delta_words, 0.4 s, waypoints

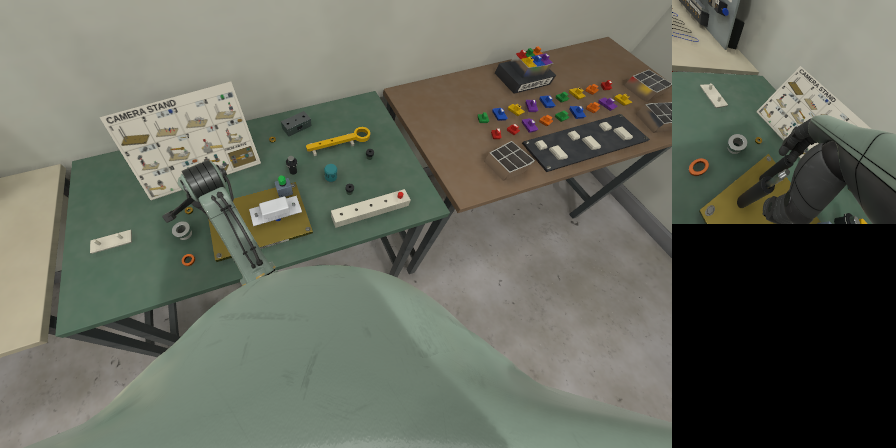R -368 735 468, -2 100 0, -63 -2 78, 68, tips 19 13 149, 31 100 150, 8 100 150, -13 48 79. Base. Camera 942, 0 87 49, 100 0 0

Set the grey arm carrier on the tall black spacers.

R left 6 up 45 away 22 tipaway 0 open 15t500492500i500508500m500507500r500501500 B500500500
